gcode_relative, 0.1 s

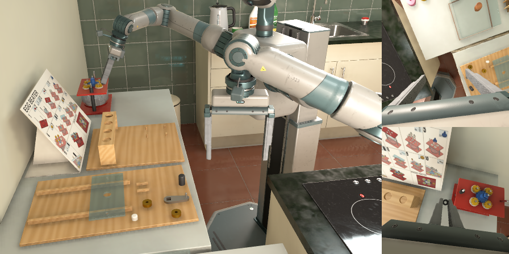R 595 -429 188, 42 -6 -91, -14 -99 0, 16. L 413 474 264, 0 0 -100, 91 -42 0, 128. Base. Camera 807 1164 743, -33 -83 -46, -93 37 -1

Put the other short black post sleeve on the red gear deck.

T1 G91 G1 X0.8 Y-24.5 Z2.1 A0.0 B0.0 C0.0 S0.0
